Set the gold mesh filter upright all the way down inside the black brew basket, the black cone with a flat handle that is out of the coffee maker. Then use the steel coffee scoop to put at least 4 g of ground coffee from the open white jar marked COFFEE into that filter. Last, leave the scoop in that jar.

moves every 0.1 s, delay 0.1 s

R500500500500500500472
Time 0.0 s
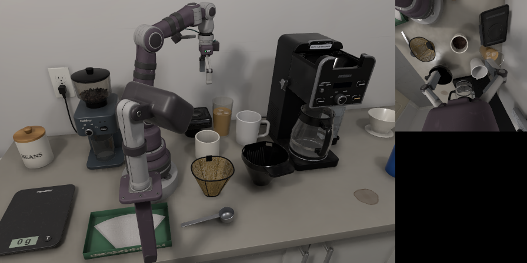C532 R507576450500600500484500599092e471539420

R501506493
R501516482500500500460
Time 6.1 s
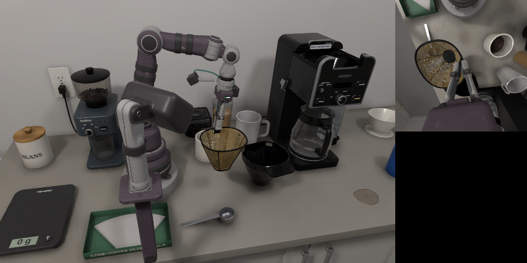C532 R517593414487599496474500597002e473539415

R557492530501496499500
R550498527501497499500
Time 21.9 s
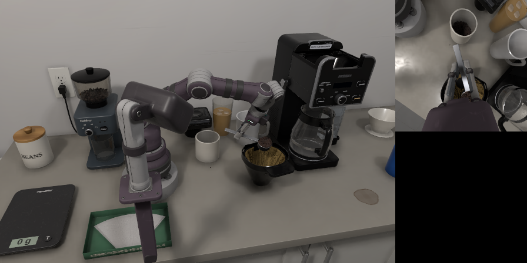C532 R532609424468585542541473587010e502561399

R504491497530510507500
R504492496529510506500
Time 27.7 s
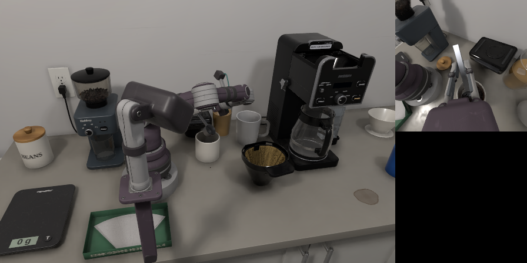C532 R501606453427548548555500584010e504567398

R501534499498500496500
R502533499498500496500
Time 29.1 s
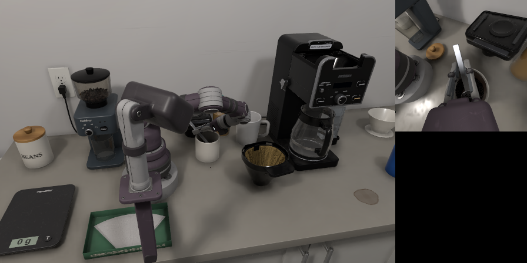C532 R501624452430555546555500584010e508571402

R500500500500500500519
hold
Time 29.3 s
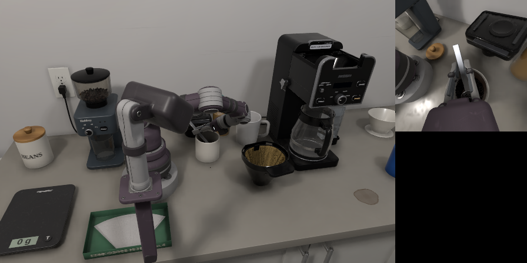C532 R501624452430555546555500584010e508571402

hold
hold
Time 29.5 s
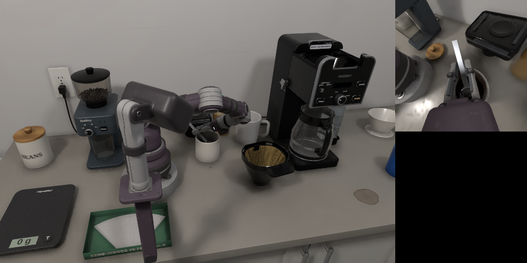C532 R502624452430555546555500584017e508571402

hold
hold
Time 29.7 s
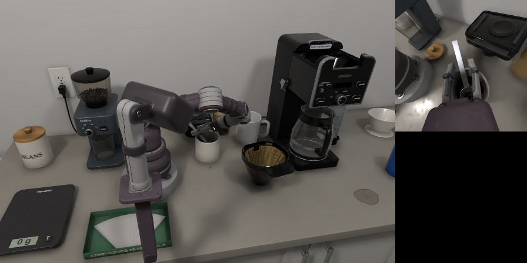C532 R502624452430555546555500584030e508571402

hold
R504496498
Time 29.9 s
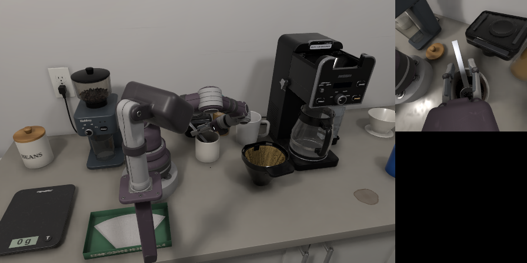C532 R501624452430555546555500584030e508571402

R509491494500500500506
R515481491
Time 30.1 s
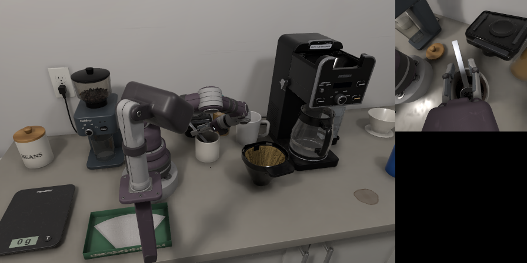C532 R502624452430555546555500584030e508571402

R519471488500500500510
R520461488
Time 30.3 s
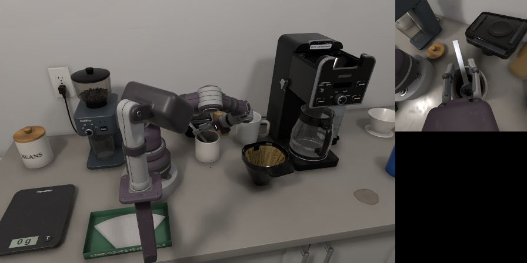C532 R504622451430555546555500584030e507570402

R519453488
R516451489
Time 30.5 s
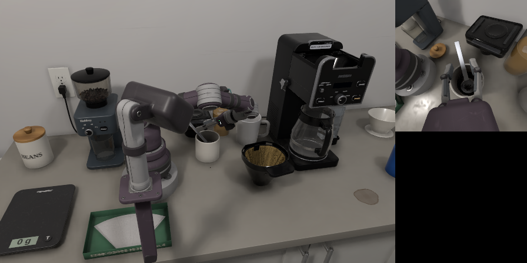C532 R507616449430555546555500584039e506568401

R513454491
R509466494
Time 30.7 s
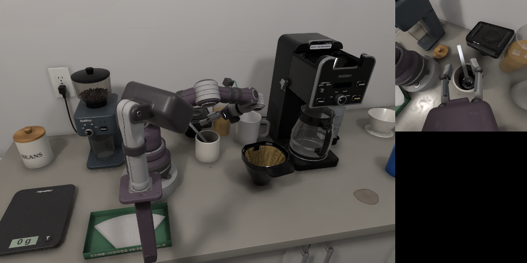C532 R510608447430555546555500584040e505566401

hold
hold
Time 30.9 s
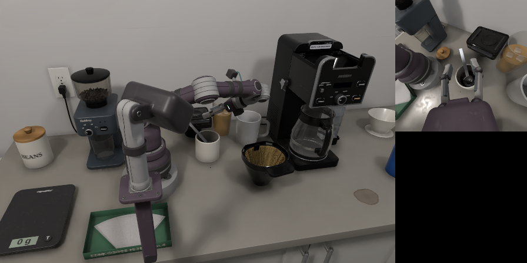C532 R512602446430555546555500584040e504564401

R500497500
hold
